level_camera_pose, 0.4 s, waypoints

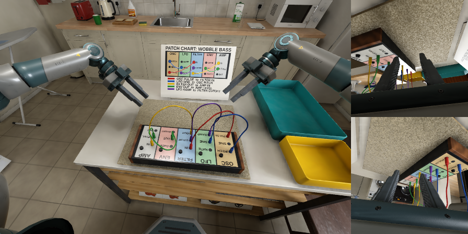R 241 385 487, -67 71 -23, 31 -1 -95, 50. L -154 421 497, 67 70 -22, 31 0 95, 50. Base. Head 6 47. Camera 565, 0 74 68, 100 0 0
R560596372433571477531499405050 L462605374567570478531500595050 B500500500 E500500

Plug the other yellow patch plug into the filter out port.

done
